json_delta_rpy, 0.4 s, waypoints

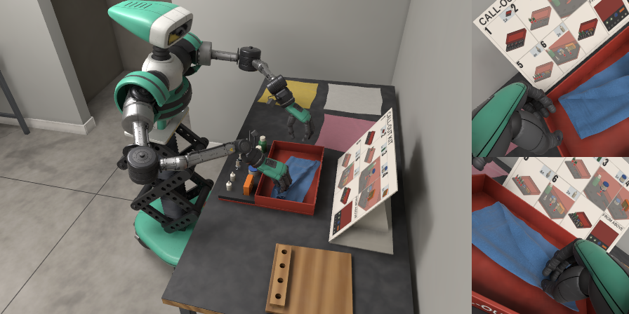R 572 -256 29, 16 8 -98, 99 -2 16, 4, tips 15 38 124, 21 57 125, 4 57 125, -12 57 122, -27 59 109. L 606 -62 108, 0 -9 -100, -98 19 -2, 30, tips 15 -24 125, 21 -69 125, 4 -70 125, -12 -70 121, -28 -72 110. Base. Camera 722 -1254 975, -23 74 -63, 96 26 -5

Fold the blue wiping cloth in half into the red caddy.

{"right": {"position": {"x": 0.2, "y": -0.1, "z": -4.2}, "rotation": {"roll": 0.2, "pitch": 2.1, "yaw": 0.0}, "grip": 0.08, "thumb": {"thumb_x": -1.0, "thumb_y": -4.0, "thumb_z": 0.0}, "index": {"index_x": 0.0, "index_y": 0.1, "index_z": 0.0}, "ring": {"ring_x": 0.0, "ring_y": 0.1, "ring_z": 0.0}, "little": {"little_x": 0.1, "little_y": 0.1, "little_z": 0.0}}, "left": {"position": {"x": 0.6, "y": -0.3, "z": -0.3}, "rotation": {"roll": 0.1, "pitch": 0.1, "yaw": 0.5}, "thumb": {"thumb_x": 0.0, "thumb_y": -0.7, "thumb_z": -0.4}, "index": {"index_x": 0.0, "index_y": 0.8, "index_z": 0.0}, "middle": {"middle_x": 0.0, "middle_y": 0.5, "middle_z": 0.5}, "ring": {"ring_x": 0.0, "ring_y": -0.1, "ring_z": 0.0}, "little": {"little_x": 0.0, "little_y": 0.2, "little_z": 0.0}}, "base": {"forward": -0.4, "left": 0.0, "turn_left": 0.0}}
